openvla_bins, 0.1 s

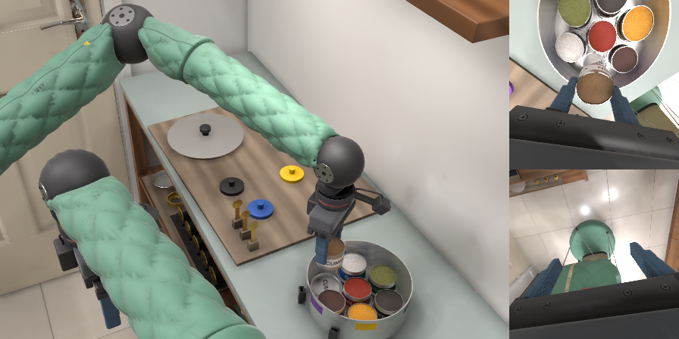R -228 179 905, -1 77 63, 45 57 -69, 110. L 141 149 1166, -1 77 63, -51 54 -67, 53. Base. Camera 975, 1 -77 -63

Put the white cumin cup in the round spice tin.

128 128 128 128 128 128 255 128 131 131 128 128 128 99 128 128 128
